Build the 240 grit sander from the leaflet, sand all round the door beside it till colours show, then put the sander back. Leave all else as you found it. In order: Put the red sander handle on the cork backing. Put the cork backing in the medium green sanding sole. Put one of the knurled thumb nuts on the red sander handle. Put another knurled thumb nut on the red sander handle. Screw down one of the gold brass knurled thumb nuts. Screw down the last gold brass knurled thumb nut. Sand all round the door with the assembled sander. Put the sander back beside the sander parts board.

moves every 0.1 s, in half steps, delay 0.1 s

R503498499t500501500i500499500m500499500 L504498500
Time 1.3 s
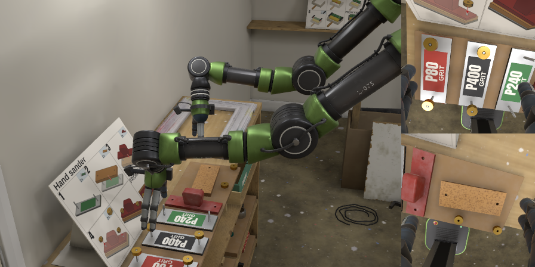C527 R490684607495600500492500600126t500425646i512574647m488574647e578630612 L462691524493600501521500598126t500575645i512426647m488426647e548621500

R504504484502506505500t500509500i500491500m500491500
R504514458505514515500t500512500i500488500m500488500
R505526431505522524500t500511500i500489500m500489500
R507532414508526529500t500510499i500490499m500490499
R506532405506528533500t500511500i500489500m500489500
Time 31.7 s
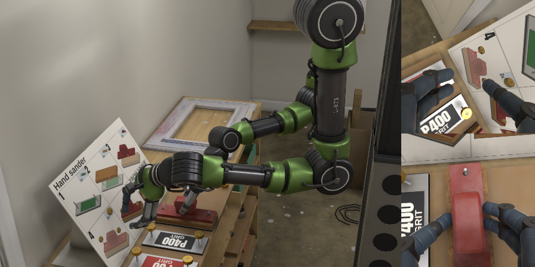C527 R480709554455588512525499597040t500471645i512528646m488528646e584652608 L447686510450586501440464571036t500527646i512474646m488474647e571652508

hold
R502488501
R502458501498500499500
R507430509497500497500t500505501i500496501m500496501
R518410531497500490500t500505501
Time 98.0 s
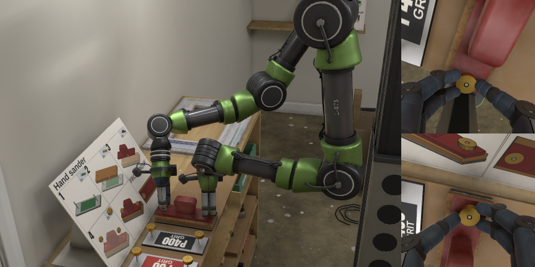C527 R463711560501600500503500600018t500482645i512518646m488516646e543637599 L497712551499600500506500600017t500517644i512483646m488484646e578651500

R500498500499622502500t500505498i500495499 L504498500501618498500
R500498500499616502500t500504499i500496499 L504496500501612498500t500494498i500506498m500505498
R500496500498586504500t500501500i500499500m500499500 L504496502501584498500t500498499i500502499m500501499
Rt500499500i500501500m500501500 Lt500501500i500499500m500499500
R503498499499506502500t500497500i500502500m500502500 L502498501501504498500t500502500i500498500m500498500
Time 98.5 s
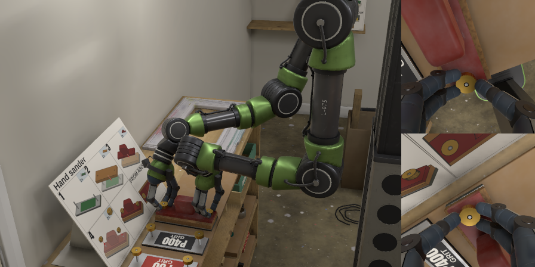C527 R462711560501600500570500571018t500482645i512518647m488517646e555644600 L497711550499600501571500570017t500517644i512482646m488484646e566652505

R503498499500472500500t500496500i500503500m500503500 L502498501500472500500t500503500i500497500m500497500
R504498500500436500500t500497500 L502498501500436500500
R504498500500408500500 L499498502500410500500
R504498500500388500500m500502500 L499498502500392500500t500501500m500498500
R503498497498380499500t500499501i500499500m500501501 L501498503500384500500t500502501
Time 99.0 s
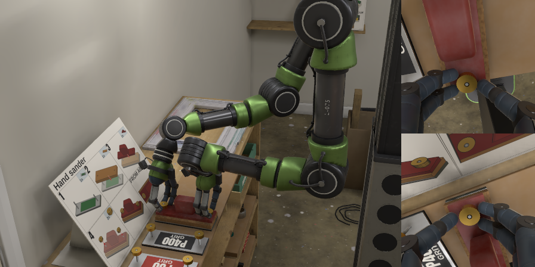C527 R463711560500600501537499593025t500478645i512521647m488520646e551642600 L497711551500600500538500592024t500520644i512479646m488481646e571652503

R503498499498376499500t500503500i500497499m500498500 L502498501500382500500t500499500i500502500m500502500
R503496497496382498500t500502501i500496500 L502498501502388501500t500499501m500502500
R503496499496412498500t500504500i500495500m500495500 L500498500503418503500t500497501i500504501m500503501
R503496499496452498500t500499500i500499500m500499500 Lt500497501i500504501m500503501
R503496499498494499500t500503499i500498499m500498500 L501498503501496503500t500500501i500501500m500499500
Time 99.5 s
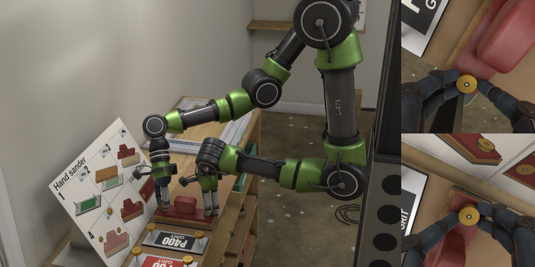C527 R463711559500600500469500595020t500480645i512519647m488517647e538633598 L497711551500600500473500596020t500519646i512481647m488482647e580650499

R502498501500528500500t500506498i500496498m500497499 L504500502499528502500t500496498i500503498m500503498
R502498501500564500500t500505498 L504500502500562500500t500492496i500506497m500506497
R501498503500594500500t500503499i500497499m500499499 L504500502500590500500t500490496i500508497m500507498
R499498502500612500500t500503499i500496499m500498499 L504498502500608500500t500492497
R499498502499620502500 L506498502500616500500i500508498
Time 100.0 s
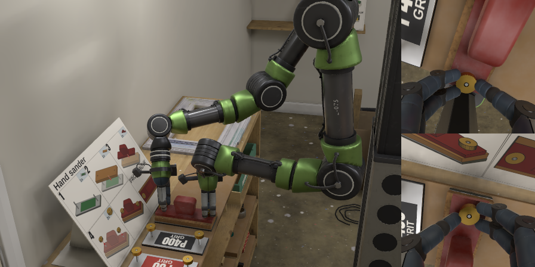C527 R463711560501600500511500599017t500483644i512519646m488516646e546639600 L497712551499600500514500599016t500516644i512482646m488484645e575651502

R500498500499622502500m500498500 L504496500500618500500t500492498m500505499
R500496500498618504500t500504499i500496499 L504496500501612498500i500509498
R501496498498586504500t500505499i500495499m500497499 L504496502501582498500i500509497
Rt500504499i500496499 L504498502
Rt500505499i500494499m500496499
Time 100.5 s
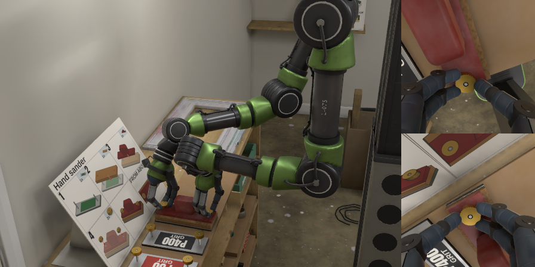C527 R462711560500600500572500570016t500483645i512518646m488516646e556644600 L498711550500600501572500569016t500516645i512483646m488484646e565652505

R503498499t500505498i500494498m500495498
R503498499500502500500t500507498m500494498 L502498501500502500500
Rt500508497i500493498m500493498
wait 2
R504498502500502500500t500504499i500496499m500497499 L501498503500502500500t500496499i500504499m500503499
R504498502500500500500t500499500i500500499m500500499 L501498503500500500500t500499500i500500501m500500501
R504498502500486500500t500498500i500502500m500502500 L501498503500486500500t500501500i500498500m500498500
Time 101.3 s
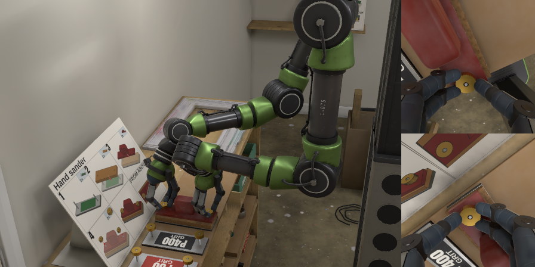C527 R462711560500600500574500567016t500483645i512518647m488515646e556644600 L498711550500600500574500567016t500516645i512482646m488484646e565652506

R502498501500468500500t500497500i500503500m500503500 L501498503500470500500t500503500i500497500m500497500
R502498501500450500500t500497500i500504500m500504500 L502500501500454500500t500504499i500496499m500496499
R502498501500438500500 L502500501500446500500
R502498501500430500500i500501500 L502498501500442500500t500502500i500498500
R502498501498426499500t500501500i500498500 L502498501500440500500i500501500m500500501
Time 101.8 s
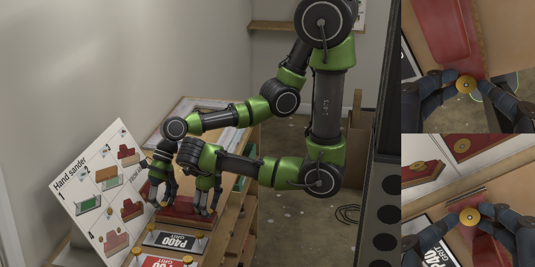C527 R462711560500600500548500587024t500479645i512522646m488520646e553642600 L497711551500600500552500586025t500521644i512478646m488480646e569652504

R502498501498426499500t500500501i500498500 L502498501500440500500
R504498502498428499500t500503501i500497500m500498501 L502498501500444500500t500498501i500503500m500502501
R503498499498446499500t500504500i500496500m500497500 L502498501501458503500t500497500i500504500m500505500
R504498500500470500500t500504500i500496500m500496501 Lt500496500i500504500
R502498501500504500500t500502499i500499500m500499500 L502500501501504503500t500499500i500501500m500501500
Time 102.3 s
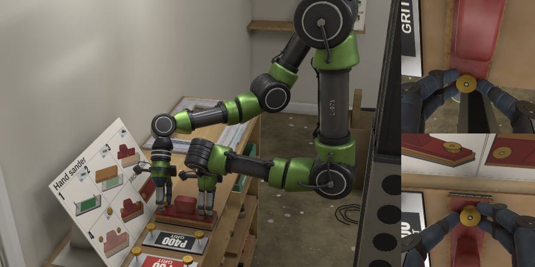C527 R462711560500600500509500600019t500482645i512519647m488518646e546639600 L497711551500600500521500598021t500519645i512481646m488482647e574652502

R502498501500530500500t500504498i500497499m500497499 L502500501500528500500t500498499i500501499m500502499
R502498501500550500500t500508497i500494498m500495498 L502500501500546500500t500495498i500503499m500505498
R502498501500562500500t500510496i500492497m500493497 L502498501500556500500t500494498i500504499
R502498501499570502500t500509497 L504498502500560500500t500493498i500505499m500506498
R502498501499574502500i500492497m500492497 L504498502500560500500
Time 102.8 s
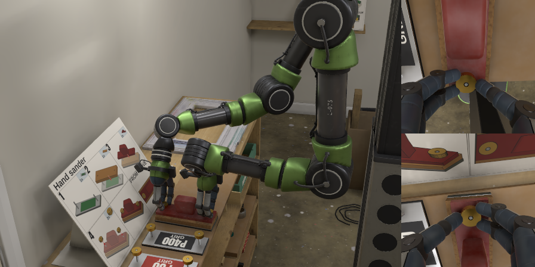C527 R462711560501600500533500594015t500485644i512518646m488517646e549641600 L497711551500600501543500590018t500518645i512482646m488483646e571652503

R502498501499576502500m500493498 L504498502500560500500t500492497i500507498m500507498
R502498501499572502500t500506498i500494498m500495498 L502498501500558500500t500494498i500506498m500505498
R503498499499554502500t500502500i500498500m500498500 L502498501500544500500t500498499i500502499m500501499
R503498499499530502500t500499500i500501500m500501500 Lt500502500i500499500m500498500
R503498499500498500500t500498500i500502500m500502500 L501498503500496500500t500503500i500498500m500496500
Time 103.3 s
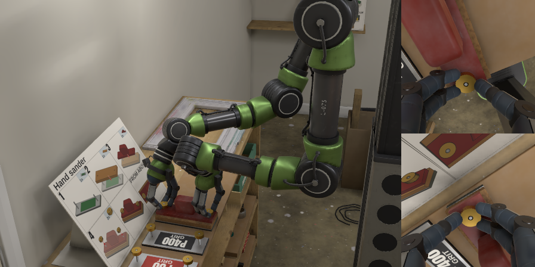C527 R462711560500600500572500570017t500484645i512518646m488517646e556644600 L498711550500600501572500569017t500517644i512481646m488484646e565652505

R503498499500468500500t500497500i500504500m500503500 L501498503500468500500t500504500i500496500m500496500
R503498499500428500500t500497500m500503500 L500498500500426500500m500497500
R503498499500392500500t500500499i500500499m500500499 L500500500500392500500t500501500i500501500m500500501
R503498499500368500500t500499500i500498500m500499500 L500498500500368500500i500501500
R503496497497364501500t500503501i500496501m500497501 L501498503502364501500t500498501i500504500m500503500
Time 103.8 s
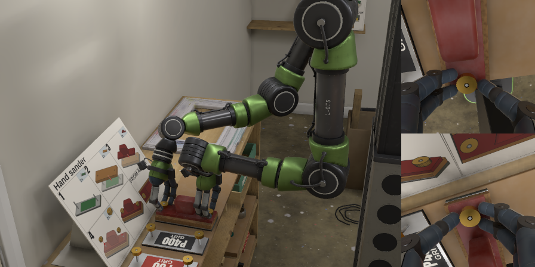C527 R462712560500600501531498595022t500481644i512521646m488520646e550641600 L497711550500600499531501595024t500520644i512479646m488480647e572652503

R503496497496396500500t500498501i500496501m500497501 L501496503502396501500t500498501i500504500m500505500
R503496497496438500500i500495500m500496500 L501498503502438501500t500497501i500504500
R503496499t500502499i500497499m500498499 Lt500499500i500501500m500501500
Rt500507498i500496498m500497499 Lt500496498i500503499m500504498
Rt500511496i500493497m500495498 Lt500493497i500506498m500507497
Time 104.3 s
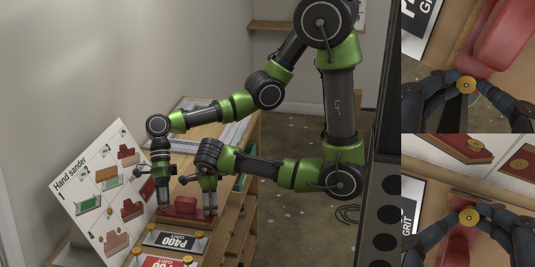C527 R463711560500600500485500599018t500482645i512518647m488516646e542636599 L497711551500600500486500599019t500518645i512482647m488482647e579651500

Rt500506498i500496498m500497499 Lt500491497i500507498m500508497
Rt500506498i500494498m500495498 Lt500491497i500507498m500509498
hold
R504498502500502500500t500510497i500491497m500492497 Lt500485494i500511496m500513495
R502498501500504500500t500514494i500487495m500489496 L502498501500504500500t500480491i500516494m500517493
R502498501500510500500 L502498501500512500500t500479490m500518492
R502496501500520500500t500514494 L502498501502524501500i500516494
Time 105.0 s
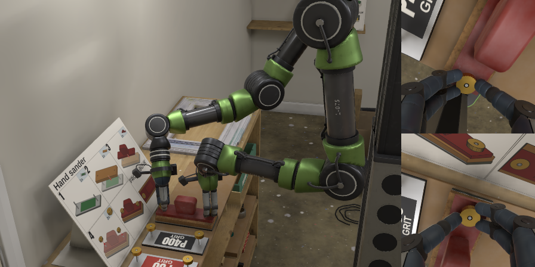C527 R463711560500600500486500599015t500484645i512517646m488515646e542636599 L497711551500600500486500599015t500516644i512485646m488484646e579651500

R502496501500528500500m500489496 L502498501501534503500
R502496501500532500500t500515494i500487495m500488495 L504496502500540500500
R502496501500534500500t500517493i500485495m500486495 L504496502500542500500m500518493
R502498501500536500500t500519492i500483494m500484494 L504498502500544500500
R502498501499532502500t500520491i500482493m500483493 L504498502500538500500
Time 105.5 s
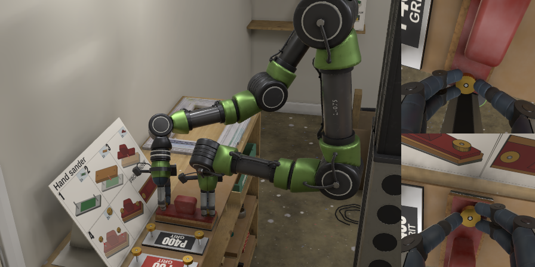C527 R463711560501600500503500600014t500485644i512517646m488515646e545638600 L497711551500600500508500600014t500516644i512485646m488485646e576651501

R502498501499526502500 L504498502500530500500
R503498499499520502500t500519491 L504498502500522500500
R503496499500516500500 L502496501500518500500
R503496499500514500500 L502496501500516500500
R502496501498512499500 L502498501500516500500
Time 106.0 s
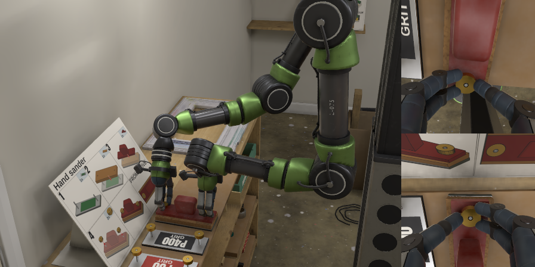C527 R462711560500600500521500598014t500485644i512517646m488516646e548640600 L497711551500600500529500596014t500515644i512484646m488485646e573652503

R502498501498512499500 L504498502502516501500
R502498501500512500500 L504498502502516501500t500481492i500517493
R502498501500512500500 L504498502500514500500
R503496499499512502500 L504498502500514500500
R503496499499514502500 L504498502500514500500
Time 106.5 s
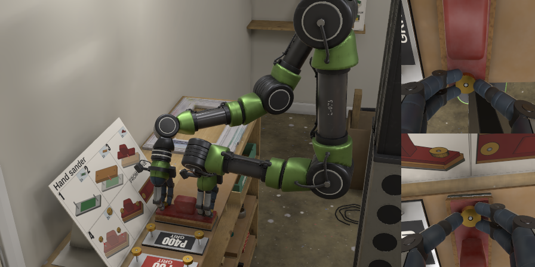C527 R462712560501600500528500596014t500485644i512517646m488516646e549641600 L497711550500600500539500592014t500515644i512484646m488485646e571652503

R503496499499514502500 L501498503500516500500
R502498501500498500500 L502498501500498500500
hold
hold
hold
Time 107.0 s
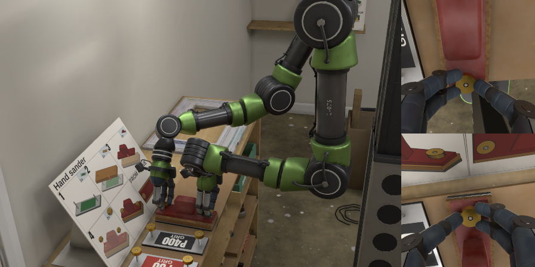C527 R462712560500600500530500595014t500485644i512517646m488516646e550641600 L497711550500600500541500591014t500515644i512484646m488485646e571652503

hold
L504498502500512500500
L504498502500522500500
L504498502500530500500
L504498502500532500500
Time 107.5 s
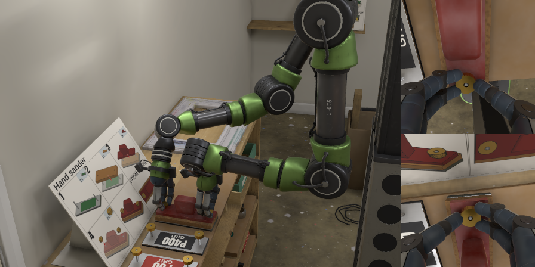C527 R462712560500600500529500596014t500485644i512517646m488515646e549641600 L497711550500600500544500590014t500515644i512484646m488485646e570652504

L504498502500534500500
L502498501500534500500
L502498501500528500500
L502498501500522500500
L502498501500516500500
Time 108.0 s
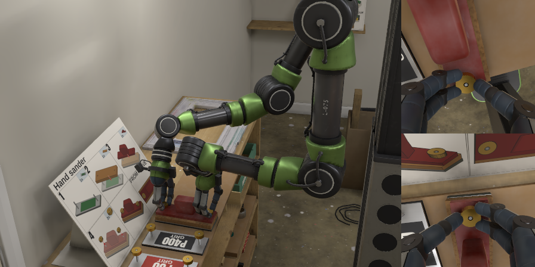C527 R462712560500600500529500596014t500485644i512517646m488515646e550641600 L497711550500600500563500578014t500515644i512484646m488485646e567652505

L502498501500514500500
L502498501500512500500
L502498501500512500500
hold
R502498501500500500500 L502498501500500500500
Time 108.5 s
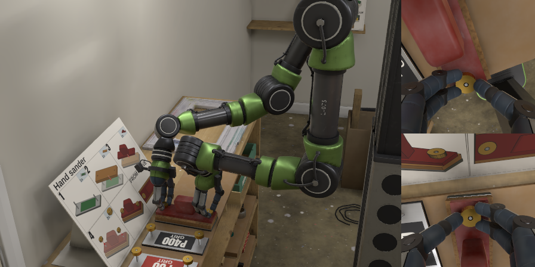C527 R462712560500600500529500596014t500485644i512517646m488515646e549641600 L497711550500600500570500572014t500515644i512484646m488485646e566652505

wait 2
Li500518492
hold
Rt500518492i500483493 Lt500482492i500517492m500516493
Rt500509497i500492497m500492497 Lt500491497i500508497m500508497
Rt500499500i500500501m500500501 Lt500501500i500500501m500500501
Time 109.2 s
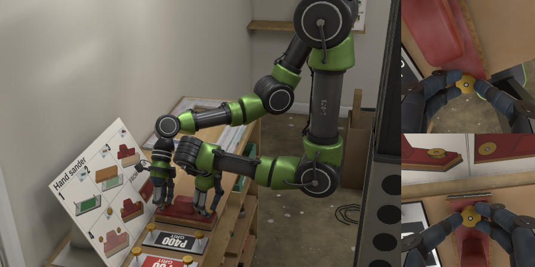C527 R462711560500600500529500596015t500485644i512517646m488516646e549641600 L497711550500600500569500572015t500516644i512484646m488485646e566652505

Rt500498500i500502500m500502500 Lt500502500i500499500m500498500
Rt500497500i500503500m500503500 Lt500503500i500498500m500497500
Rt500497499i500503499m500503499 Lt500503500i500497499m500496499
Rt500497500i500503500 Lt500503500
Rt500498500i500502500m500502500 Lt500501500i500497500m500497500
Lm500499500
R504478502t500498501m500502501 L503480499t500501500m500498500
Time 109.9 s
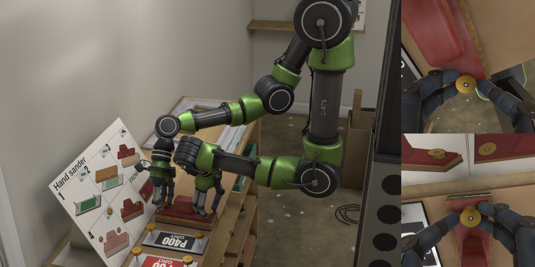C527 R462711560500600500529500596024t500480644i512522646m488520646e549641600 L497711550500600500570500572024t500520644i512479646m488480646e565652505

R504446502t500497501 L503450499501498503500t500502500
R505414513502508505500 L500426494504492510500t500511501i500491500m500490500
R511392531505516509500m500501500 L497420481507484520500t500519501i500482500m500482500
R522394557506524511500 L489424459507474525500t500525500i500476500m500476500
R531406584507528514500t500499500 L475432434505466524500t500519500
